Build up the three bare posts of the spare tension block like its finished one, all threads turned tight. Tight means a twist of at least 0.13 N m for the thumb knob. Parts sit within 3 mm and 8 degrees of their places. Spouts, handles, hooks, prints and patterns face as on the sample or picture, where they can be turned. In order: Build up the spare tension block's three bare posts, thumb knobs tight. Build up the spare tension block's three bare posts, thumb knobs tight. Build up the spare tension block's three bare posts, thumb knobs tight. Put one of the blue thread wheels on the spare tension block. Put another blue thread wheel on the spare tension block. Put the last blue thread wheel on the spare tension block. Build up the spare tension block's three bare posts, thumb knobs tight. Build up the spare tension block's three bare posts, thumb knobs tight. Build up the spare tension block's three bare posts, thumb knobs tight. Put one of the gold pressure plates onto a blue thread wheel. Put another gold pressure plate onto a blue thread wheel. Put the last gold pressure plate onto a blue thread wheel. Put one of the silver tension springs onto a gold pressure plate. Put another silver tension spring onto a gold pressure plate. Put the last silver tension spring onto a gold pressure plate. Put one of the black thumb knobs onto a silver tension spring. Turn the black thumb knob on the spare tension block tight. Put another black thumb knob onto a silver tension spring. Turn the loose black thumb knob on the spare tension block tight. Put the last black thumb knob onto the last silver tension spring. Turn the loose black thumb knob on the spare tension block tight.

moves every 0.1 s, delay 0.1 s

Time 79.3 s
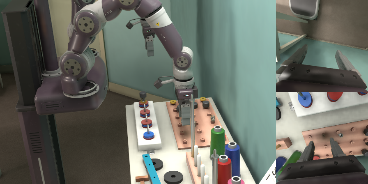C524 R531682586500600500494500600053e487569594 L502669734500600500493500600094e460558714

R545506480
R544508481
R541510482
R531510487
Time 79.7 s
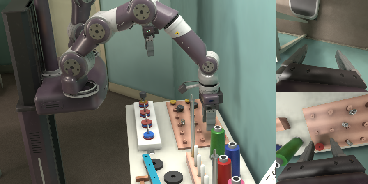C524 R548685579500600500494500600053e498581590 L502669734500600500493500600094e460558714

R519510492
R508506496
hold
hold
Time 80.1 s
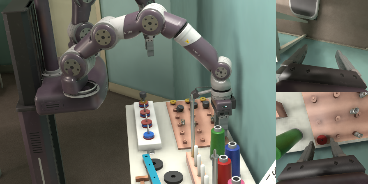C524 R558689575500600500494500600053e504589588 L502669734500600500493500600094e460558714

hold
hold
hold
R499507500
R498514500
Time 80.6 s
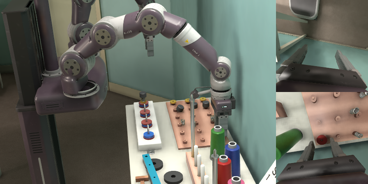C524 R558689575501600500494500600053e504589588 L502669734500600500493500600094e460558714

R498513500
R499508500
hold
hold
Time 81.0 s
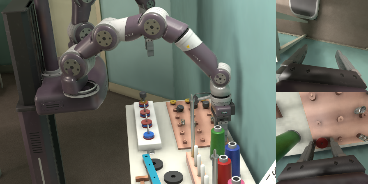C524 R558694575500600500494500600053e505592587 L502669734500600500493500600094e460558714

R499499500500500500484
hold
hold
hold
